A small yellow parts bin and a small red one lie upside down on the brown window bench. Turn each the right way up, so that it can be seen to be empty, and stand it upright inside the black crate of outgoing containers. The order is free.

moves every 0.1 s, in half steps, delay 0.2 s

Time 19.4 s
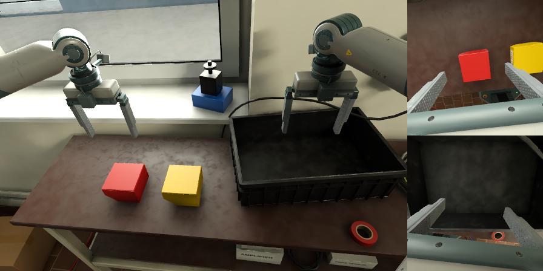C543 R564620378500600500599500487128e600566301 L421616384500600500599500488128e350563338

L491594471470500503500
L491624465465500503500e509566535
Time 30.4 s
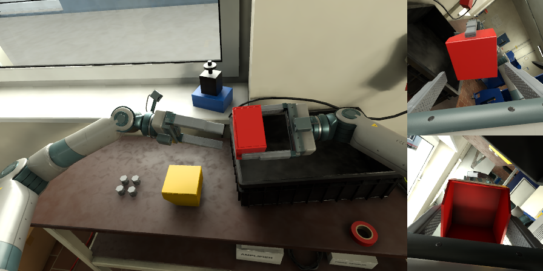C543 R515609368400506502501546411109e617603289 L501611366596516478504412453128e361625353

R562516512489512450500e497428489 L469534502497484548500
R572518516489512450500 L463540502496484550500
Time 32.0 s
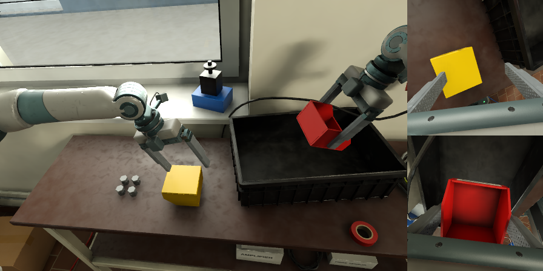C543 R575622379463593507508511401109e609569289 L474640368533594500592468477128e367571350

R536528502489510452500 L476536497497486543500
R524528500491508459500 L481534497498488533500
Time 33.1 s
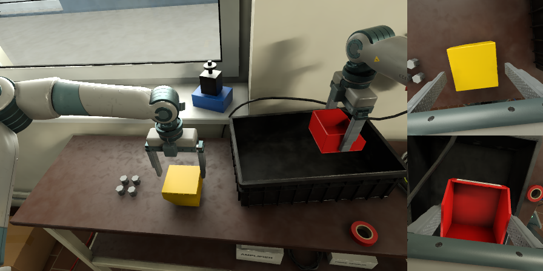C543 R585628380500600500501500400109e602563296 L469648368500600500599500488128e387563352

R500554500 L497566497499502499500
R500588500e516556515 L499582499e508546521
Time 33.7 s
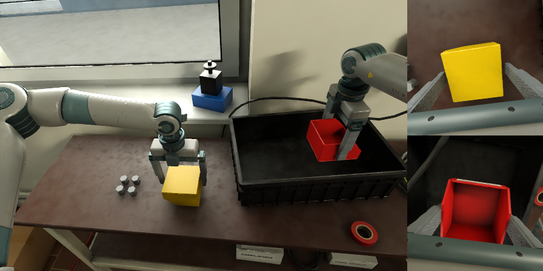C543 R585641381500600500501500400109e604569297 L469660368500600500599500487128e388570355

R496594496 L497510497500500500474
R497570497
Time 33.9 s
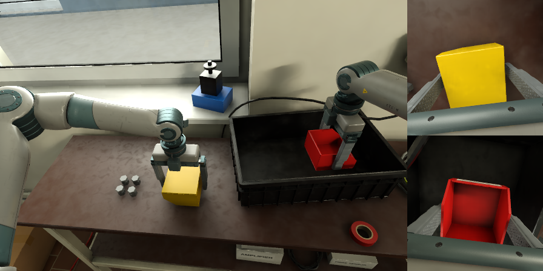C543 R585651380500600500501500400109e606575298 L469665368500600500599500487128e388572356

R499546499
R499526499
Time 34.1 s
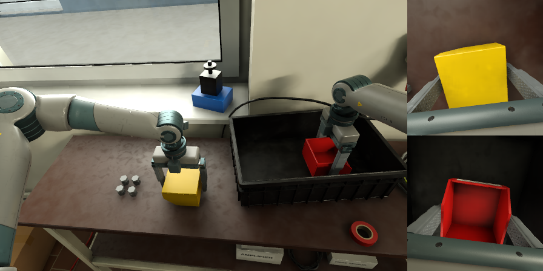C543 R585660380500600500501500400109e607579299 L469666368500600500599500487111e388573356

R497514497500500500518
hold
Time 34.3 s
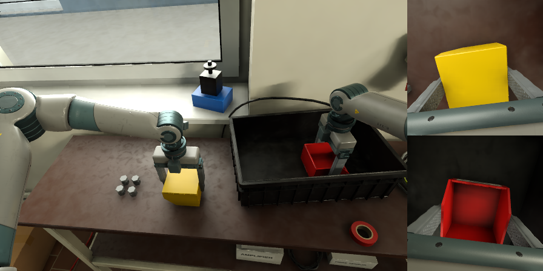C543 R585665380500600500501500400109e607581299 L469666368500600500599500487109e388573356

hold
hold
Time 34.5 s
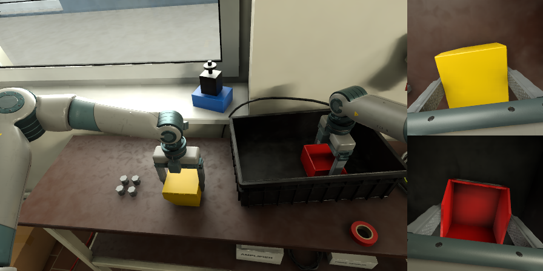C543 R585666380500600500501500400126e607582299 L469666368500600500599500487110e388573356

hold
hold
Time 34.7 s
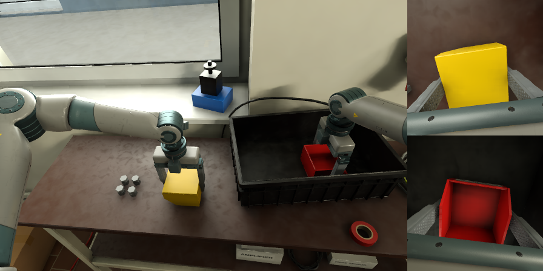C543 R585667380500600500501500400127e607582299 L469666368500600500599500487110e388573356

hold
R499474499e493488505 L497478497
R499450499e492474500 L497452497
R499414499 L499416499501500499500
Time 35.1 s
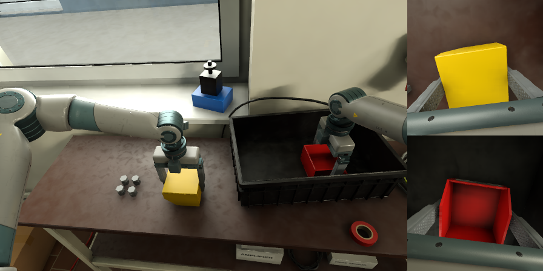C543 R585667380500600500501500400127e607582299 L469666368500600499599500487110e388573356

R497388497 L500388497503500497500
R497370497500500503500 L506376500506504487500e471446472
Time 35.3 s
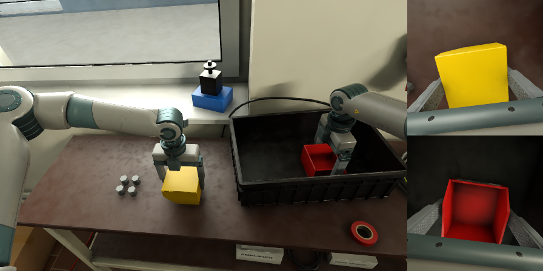C543 R585663380500600500501500400127e607580299 L469662368500600499599500487110e388571356

R494364498502498504500 L511380499510508477500
R487366497505494512500 L520402502514512467500
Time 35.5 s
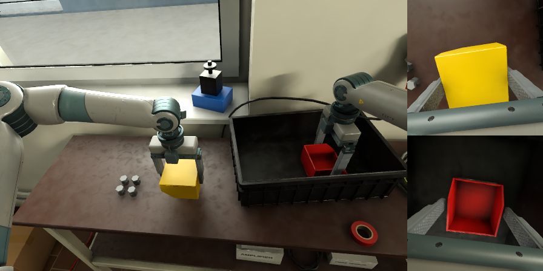C543 R585654380500600500501500400127e607577298 L469653368501600500599499487110e387567354

R476370494511490521500e504468474 L528428501517514459500
R464394492517486532500e518486465 L536450502517514456500
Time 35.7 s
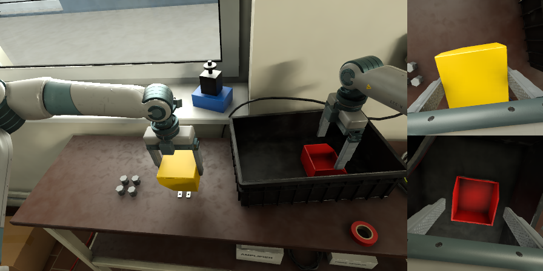C543 R585643380498600500502501400127e606573297 L470644368508600503599493485110e383563351

R455418490521482537500 L544462502519516455500
R443444486522480541500 L551466500520516453500
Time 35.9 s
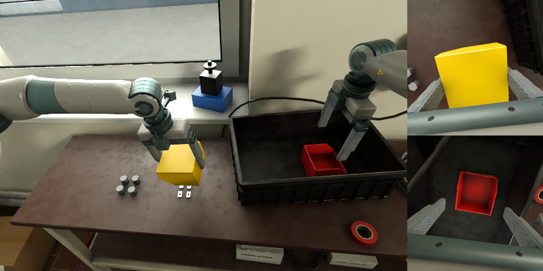C543 R583632380492600504505504400127e606570295 L473638369520598507596482480110e377562349

R432460483524480543500 L555464501520516453500
R421466478524480543500 L558460501520516453500
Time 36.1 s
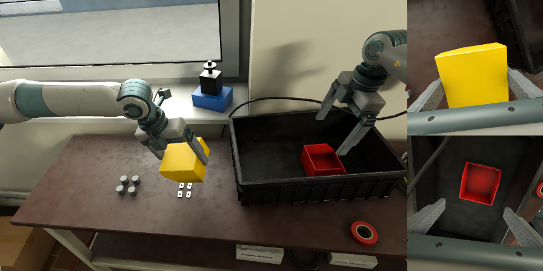C543 R579626379481598509509511401127e608569291 L476635369532594511592471475110e372563349

R413466474524480543500 L559458499518516452500
R408464471522480544500 L561458498518516452500e468544503
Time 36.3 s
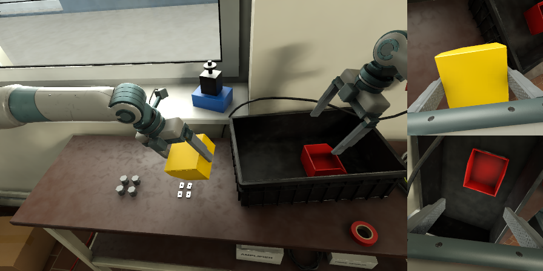C543 R574623378469594514513519403127e611572287 L481633369545588514587461469110e368566348

R405464469522480544500 L561456498518516452500
R405462469522480544500 L561456495520516453500
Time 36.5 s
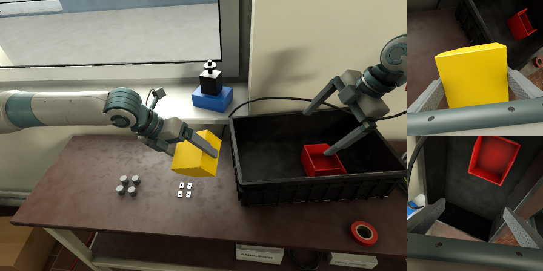C543 R567621376458589518516527405127e615575283 L486629369556581516580452463110e364570349

R406462467522480544500e522538469 L559456497520516453500
R409462467522480544500 L558454495520516453500
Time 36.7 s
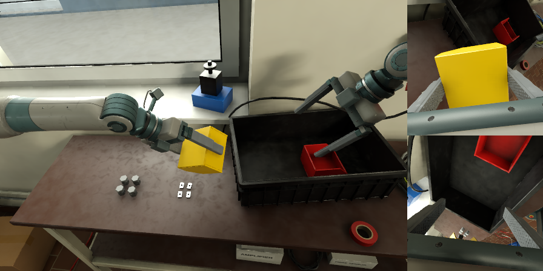C543 R559618374446582521517535408127e617579280 L492626369567572517571444457110e362573349

R409462467522480544500 L558452495520516453500
R415462470524480543500 L555454495520516453500
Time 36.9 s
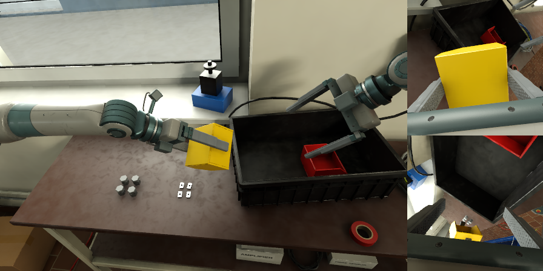C543 R552615372436573523518543412127e619582277 L497623369577562518561438451110e360577350

R422464471522480544500 L552456496520516453500
R433468473522482544500 L545458495518516452500
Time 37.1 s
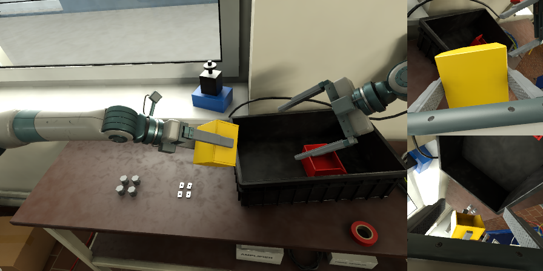C543 R544612369426563524517551416127e621585275 L502619368585550517551434444110e360582351

R441470477522482544500 L538462494520516451500
R444474482524480543500 L531464493520516451500
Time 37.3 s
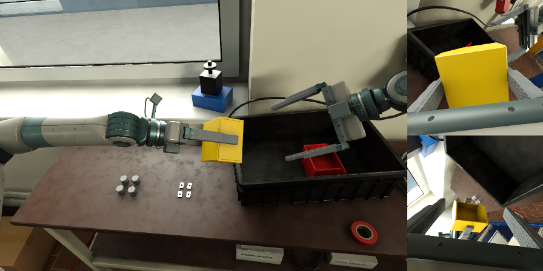C543 R538610367418552523515558420127e622589273 L506615368591538516539431439110e360589352

R444480488524480543500 L524470494520516453500
R450486493519484536500e496538523 L515476495516514461500
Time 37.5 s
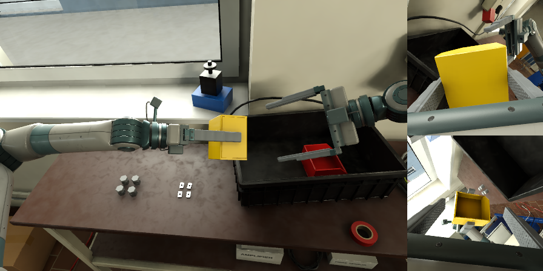C543 R534607366411541522511565425127e623593272 L510612368596525513527430434110e360597353

R460492497513488528500e496530520 L510482495514510469500
R474494499508494515500e494512519 L504488496507506480500
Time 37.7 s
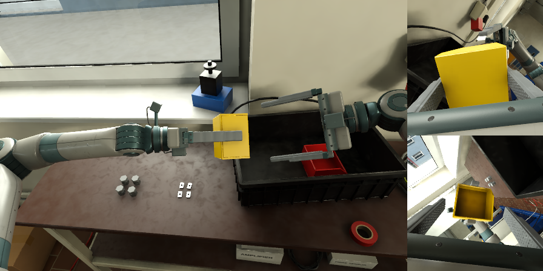C543 R529606365406529519508571430127e623597273 L512610368599511509515431429110e360606354

hold
hold
